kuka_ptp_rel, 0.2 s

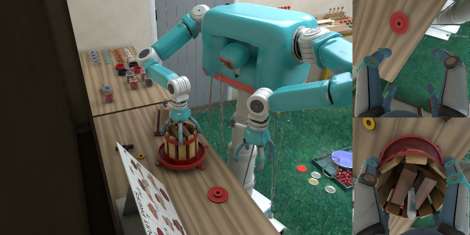R joints 58 24 -70 100 -118 91 123, 366 -47 960, -1 2 -100, -77 64 1, 126, tips 0 -78 119, 79 0 119, 0 79 119, -79 0 119. L joints 74 75 -94 132 -104 66 -46, 325 290 1018, 1 0 -100, -51 -86 -1, 100, tips 0 57 123, 56 0 123, 0 -56 123, -56 0 123. Torso joints 601. Base. Camera 986 734 1664, -51 -67 -53, -78 62 -3

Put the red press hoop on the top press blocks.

R: SET_thumb({thumb_x 0.0, thumb_y -5.6, thumb_z -4.6})
R: SET_index({index_x 5.2, index_y 0.0, index_z -4.5})
R: SET_middle({middle_x 0.0, middle_y 4.9, middle_z -4.5})
R: SET_ring({ring_x -5.2, ring_y 0.0, ring_z -4.5})
L: GRIP(85.0)
L: SET_thumb({thumb_x 0.0, thumb_y -2.4, thumb_z 0.1})
L: SET_index({index_x -5.5, index_y 0.0, index_z 0.1})
L: SET_middle({middle_x 0.0, middle_y 6.0, middle_z -0.3})
L: SET_ring({ring_x 4.5, ring_y 0.0, ring_z 0.1})
